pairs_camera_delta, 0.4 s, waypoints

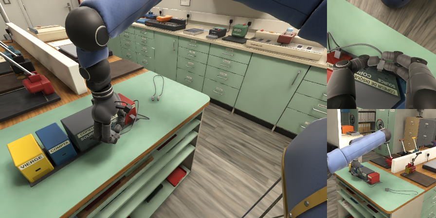R -176 94 588, 1 77 64, -33 61 -72, 7, tips 0 -16 159, 15 10 160, -15 17 161. Camera 512, 1 -80 -61

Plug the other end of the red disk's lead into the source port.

position x=-55 y=+33 z=-4 rotation rx=-0.5 ry=+11.1 rz=+9.1 grip=-7 thumb thumb_x=+0 thumb_y=+15 thumb_z=-9 index index_x=+0 index_y=-13 index_z=-7 middle middle_x=+0 middle_y=-15 middle_z=-8
